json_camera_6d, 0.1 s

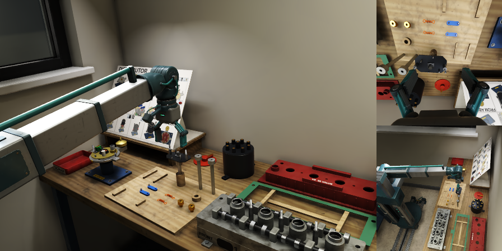R -58 61 1081, 7 94 35, -81 -14 57, 95. Base. Camera 587, -8 -94 -34
{"arm": {"position": [-0.058, 0.061, 1.081], "rotation": [-0.580, 0.322, -0.748, -0.811, -0.145, 0.566], "gripper": 0.095}, "base": [0.000, 0.000, 0.000]}

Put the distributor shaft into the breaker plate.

{"arm": {"position": [-0.036, 0.075, 1.075], "rotation": [-0.662, 0.306, -0.685, -0.746, -0.170, 0.644], "gripper": 0.095}, "base": [0.000, 0.000, 0.000]}
